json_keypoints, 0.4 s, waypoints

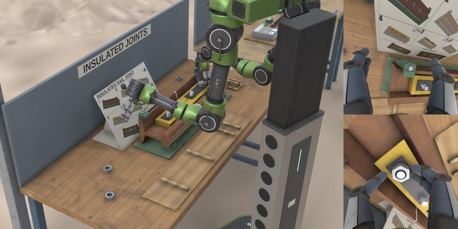R 620 -173 138, 0 0 -100, -99 17 0, 53, tips 0 -39 145, 12 31 147, -12 31 147. L 542 343 209, 47 -1 -88, 41 -88 23, 126, tips 0 75 145, 12 -74 146, -12 -73 147. Base. Camera -1096 1421 1415, 66 -53 -54, -63 -78 0
{"right": {"points": [620.2, -172.8, 257.5, 656.2, -179.2, 137.6, 584.5, -166.7, 137.5], "thumb": [0.0, -38.8, 145.2], "index": [11.5, 31.0, 146.5], "middle": [-11.5, 31.0, 146.5]}, "left": {"points": [485.8, 343.8, 315.0, 572.3, 278.4, 225.8, 511.7, 407.1, 192.3], "thumb": [0.0, 75.2, 145.4], "index": [11.5, -73.9, 146.4], "middle": [-11.5, -73.4, 147.0]}, "base": [0.0, 0.0, 0.000]}

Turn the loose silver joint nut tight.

{"right": {"points": [619.8, -172.7, 254.2, 647.7, -177.6, 134.3, 592.5, -168.0, 134.2], "thumb": [0.0, -25.0, 143.9], "index": [11.5, 23.5, 145.2], "middle": [-11.5, 23.6, 145.2]}, "left": {"points": [486.1, 343.8, 314.9, 572.6, 278.4, 225.6, 512.1, 407.1, 192.2], "index": [11.5, -73.4, 146.7], "middle": [-11.5, -73.0, 147.1]}, "base": [0.0, -0.2, 0.000]}
